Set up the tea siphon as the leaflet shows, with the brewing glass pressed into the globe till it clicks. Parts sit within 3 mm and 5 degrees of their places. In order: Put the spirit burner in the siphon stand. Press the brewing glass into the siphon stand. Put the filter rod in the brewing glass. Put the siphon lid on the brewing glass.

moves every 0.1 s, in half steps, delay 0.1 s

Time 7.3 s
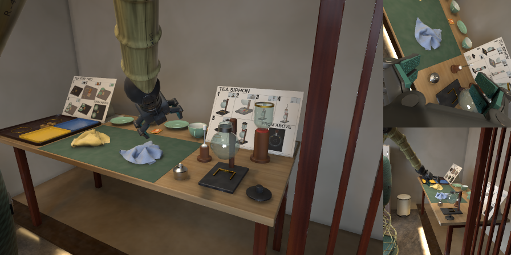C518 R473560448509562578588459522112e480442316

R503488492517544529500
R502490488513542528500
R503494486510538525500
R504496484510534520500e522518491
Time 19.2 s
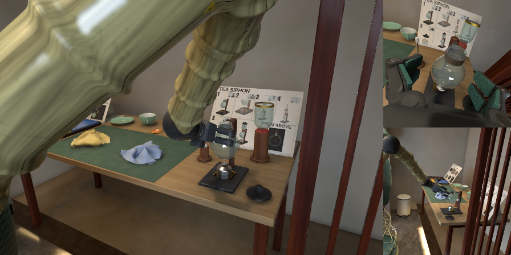C518 R520570448548544576584501446106e513472313

R551428554491508507500e425426543
R559436555492508505500
R565446555490508505500
R566452558490506505500
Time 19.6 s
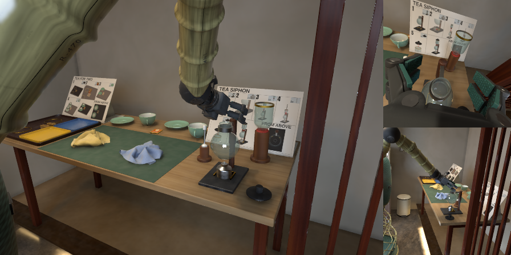C518 R532555460550552570581501441106e497456322

R568458559492506505500
R569468557492508504500e424476598
R568478554493506502500e440494595
R566486553495504502500e472512577
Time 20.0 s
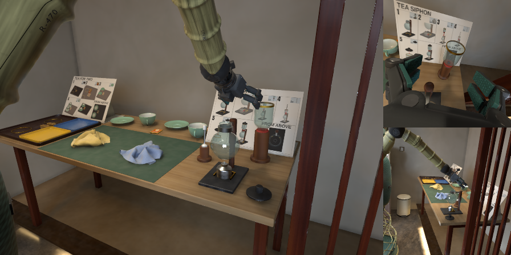C518 R546547473551558564578501437106e481448340

R563496550e524536545
R558510544497502501500e560552522
R551518535
R532520524
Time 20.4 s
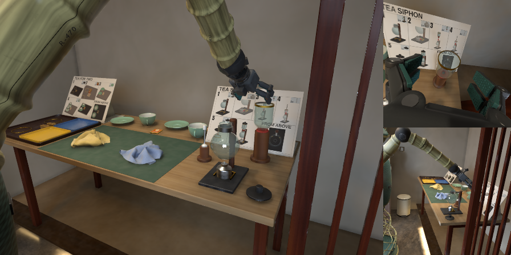C518 R559547484551560562577501436106e483455352

R512514515
R502506505
hold
R503502499
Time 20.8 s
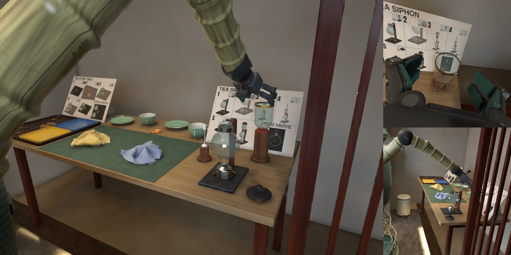C518 R562549487551560562577500436106e487459354

hold
hold
R509518510500500500494
R518538521
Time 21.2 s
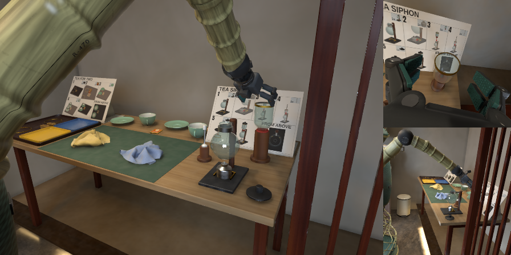C518 R563549487551560562577500436106e487460355

R525552530
R526552533
R524544528
R519534524
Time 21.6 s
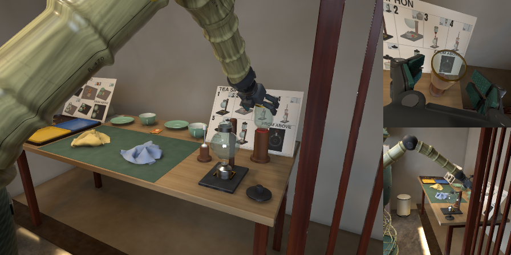C518 R568560492551560562577500436100e491468362

R515528518
R512522515
R507512509
hold
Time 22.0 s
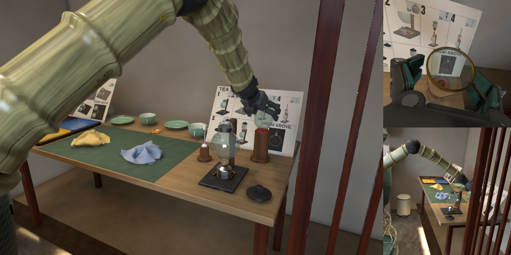C518 R571567497551560562577500436100e494474367

R498498499
R498500499500500500460
R500502500498500499460
R500500500500500500460
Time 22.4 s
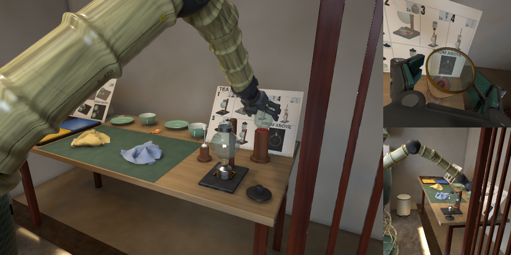C518 R572567497551560562577500436097e494475367

R498498499500500500460
R498500499500500500490
R499498502500500500490
R499498502500500500490
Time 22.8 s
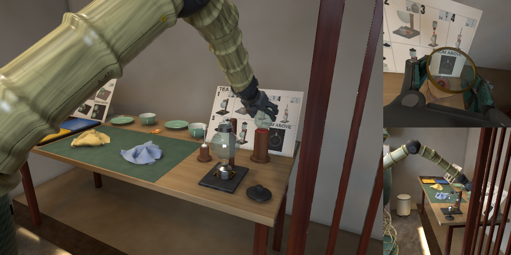C518 R571567497551560561577500436077e494475367

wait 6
R498498499
hold
R498498499
hold
hold
R498476499
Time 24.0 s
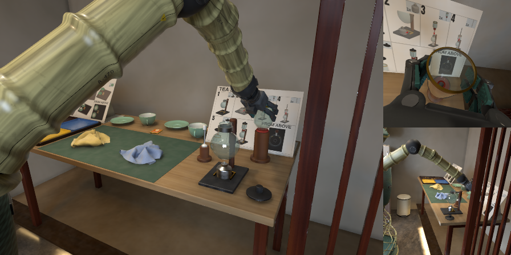C518 R571567497551560561577500436077e494475367

R498454499
R499430497
R500416500
R500402500
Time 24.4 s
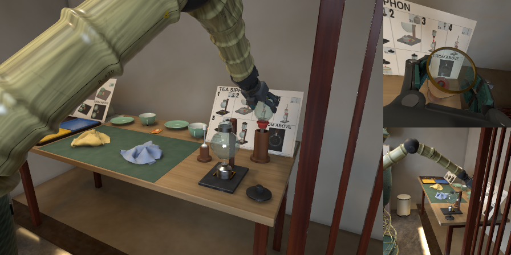C518 R571556497551560561577500436077e496473362

R498398499e505482463
R488404492e495474466
R476412483e488464462
R458424464e478448450
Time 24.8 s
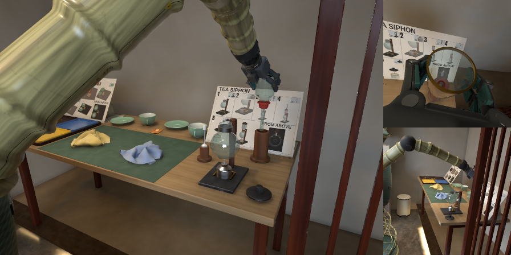C518 R570535496551560561577500436077e498469354

R441434447e465436438
R427440436500498500500
R424448434
R424456432
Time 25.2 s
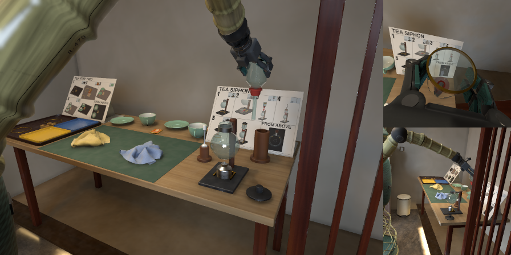C518 R556521484551560562578500437077e490456341

R425460431
R422464427497498501500e451450425
R422474427e447454428
R429486436e452462438
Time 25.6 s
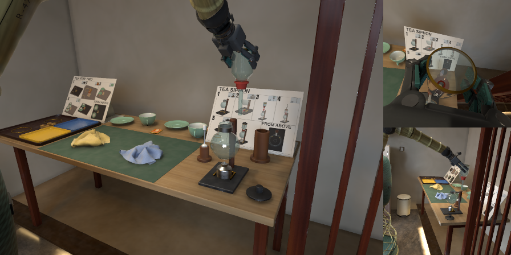C518 R540512468550560563578500438077e479443324

R438498448e458470451
R454504462
R470506477
R487504489
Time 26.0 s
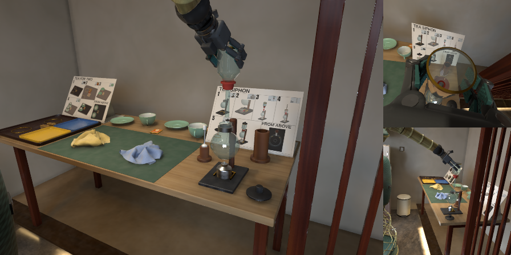C518 R528511458550560563578500438077e469436314

R497502497500500500500
hold
hold
R500524500
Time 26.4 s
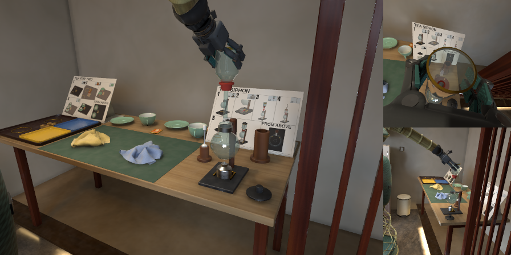C518 R527512457550560563578500438077e468435312

R500550500
R499574502
R497586501e514512533
R498586499e544526520
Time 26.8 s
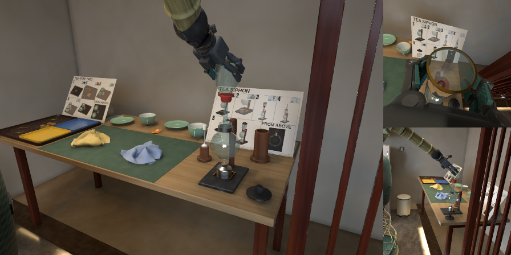C518 R527524457550560563578500438077e465434318

R503576497e548528513
R501558498e541524510
R496542501e533520508
R497532501e528518506
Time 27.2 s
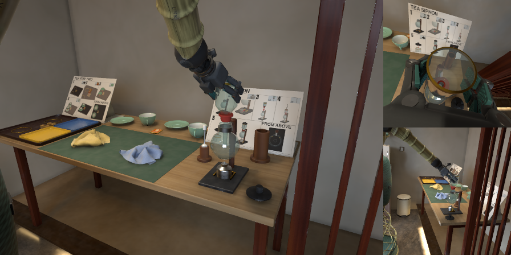C518 R527539457550560562578500438077e475440321

R500532500e528518504
R500528500e525516502
R498522499e521514501
R496520499e516512502
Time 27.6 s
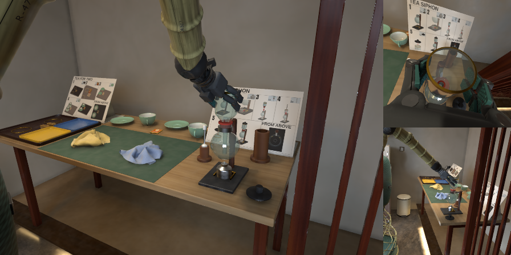C518 R527545457550560563578500438077e481444323

R498526499e517512506
R500528500e510510508
Re505506510
hold
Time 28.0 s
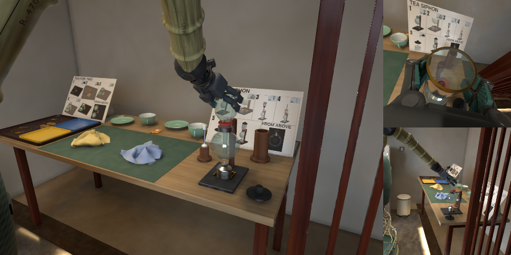C518 R527546457551559563578500438077e484445322

hold
R498514499
R498504499
R498498499
R498492499
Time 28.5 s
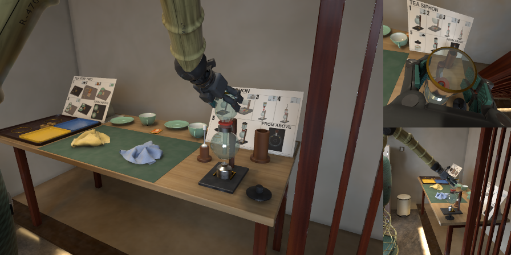C518 R527546457550559563578500437077e483445322

hold
hold
R498494499
R498498499498498499525
hold
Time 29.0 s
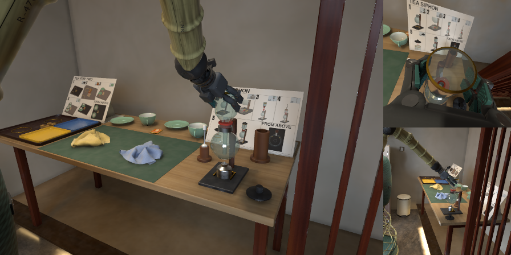C518 R527546457550560562578500437077e482444322

hold
R498502499500500500500
hold
hold
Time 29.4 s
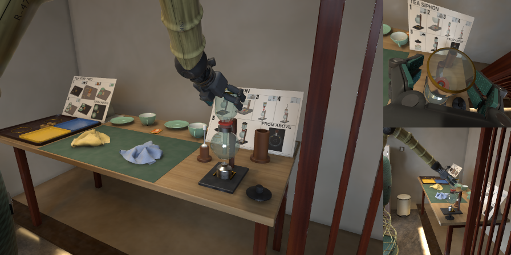C518 R527545457550560563578500438102e481444322

hold
hold
hold
hold
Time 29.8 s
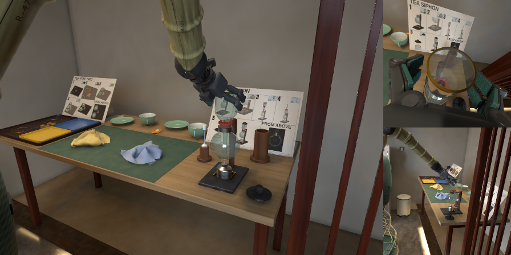C518 R527545457550560563578500438102e482444322

R499502502
hold
hold
hold
R488486485
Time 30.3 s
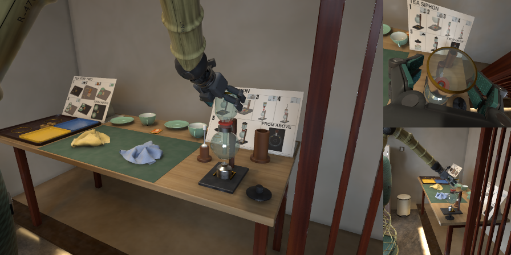C518 R527546457550560563578500438102e482444322

R474470472
R454454462498498499500e439460463
R438448467497496503500
R422450493495494502500e421456484
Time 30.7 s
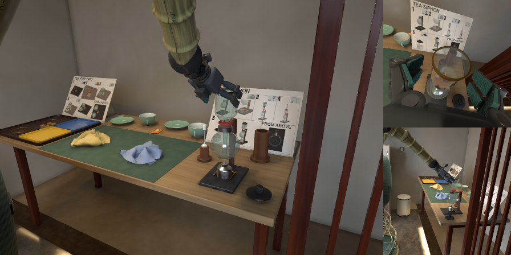C518 R522540452549560563579500438102e475440317

R413460522494492504500e461478497
R421482554494492504500e488498528
R438504578494492504500
R458526593492490504500
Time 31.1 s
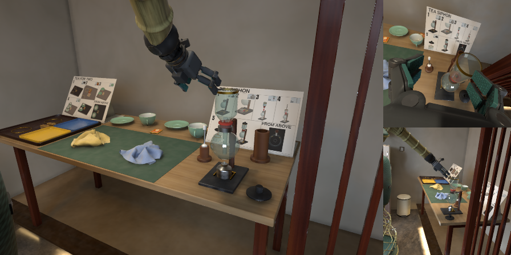C518 R505532455545563563582500443102e465434316

R478542596494490504460
R503556592496490505460
R520562586496490505460
R529568578495492502460
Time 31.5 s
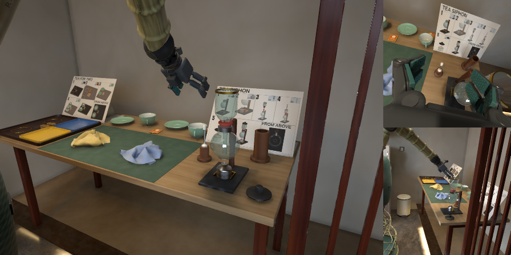C518 R499540475538568563586499448088e469440336

R534570570497492503481
R535566557499494502500e536552564
R536558543499496502500e523540553
R524542528500498500500e514528537
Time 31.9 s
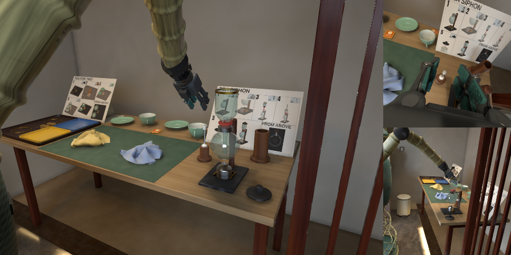C518 R506555491533571562588500453044e479452352

R514528515
R507514505
hold
hold
